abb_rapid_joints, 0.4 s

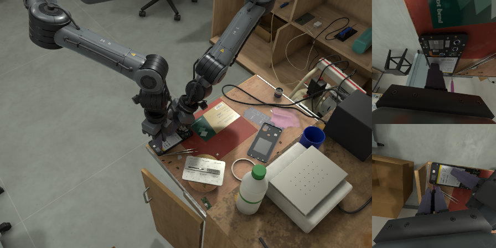R joints 90 -2 -111 60 -71 9 114, 553 10 833, 1 0 -100, -64 77 -1, 11. L joints 75 36 -105 93 -37 4 58, 489 50 775, 5 -56 -83, 100 9 0, 0. Torso joints 372. Camera 1135 -69 1696, -57 17 -80, 29 96 -1
T_ROB_R: MoveAbsJ [89.6,-2.0,-110.7,60.2,-71.4,9.0,113.9], vmax, fine, tool0;
T_ROB_R: g_MoveTo 11.3;
T_ROB_L: MoveAbsJ [74.9,35.7,-105.0,92.8,-37.0,4.2,58.4], vmax, fine, tool0;
T_ROB_L: g_MoveTo 0.0;
Set_torso [372.2];

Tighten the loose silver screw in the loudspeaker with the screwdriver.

T_ROB_R: MoveAbsJ [87.3,-1.9,-107.5,58.7,-73.8,5.8,144.3], vmax, fine, tool0;
T_ROB_R: g_MoveTo 0.0;
T_ROB_L: MoveAbsJ [74.6,35.6,-105.2,92.7,-36.7,4.0,58.3], vmax, fine, tool0;
T_ROB_L: g_MoveTo 2.8;
Set_torso [373.0];
